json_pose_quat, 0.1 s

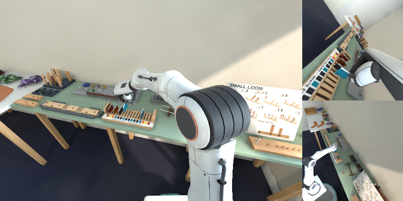R 669 324 127, 38 0 -92, 28 95 12, 0, tips 21 57 176, 24 76 178, 9 64 89, -15 61 79, -31 59 72. Camera 28 157 643, 78 -1 -62, -1 -100 0
{"arm": {"position": [0.669, 0.324, 0.127], "rotation": [0.193, 0.152, 0.969, 0.029], "gripper": 0.000, "thumb": [0.021, 0.057, 0.176], "index": [0.024, 0.076, 0.178], "middle": [0.009, 0.064, 0.089], "ring": [-0.015, 0.061, 0.079], "little": [-0.031, 0.059, 0.072]}}

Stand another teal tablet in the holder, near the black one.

{"arm": {"position": [0.669, 0.323, 0.112], "rotation": [0.194, 0.151, 0.969, 0.032], "thumb": [0.022, 0.065, 0.174], "index": [0.025, 0.067, 0.175], "little": [-0.030, 0.059, 0.072]}}
